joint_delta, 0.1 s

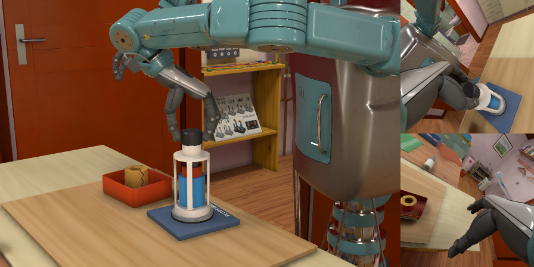R joints 96 44 -63 116 62 -98 63, 526 -182 260, 0 0 -100, 100 0 0, 96, tips 15 -12 123, 21 106 124, 4 106 125. L joints 113 23 -106 72 129 -113 -138, 474 176 193, 0 -1 -100, 99 -14 0, 39, tips 16 -19 125, 22 -73 126, 4 -73 126. Torso joints 252. Base. Camera 670 1128 447, -21 -94 -25, -98 22 -1

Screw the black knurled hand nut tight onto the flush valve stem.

R499499499499499501500500 L498522499496534535582512t499507500i499492500m500495500 B500500500
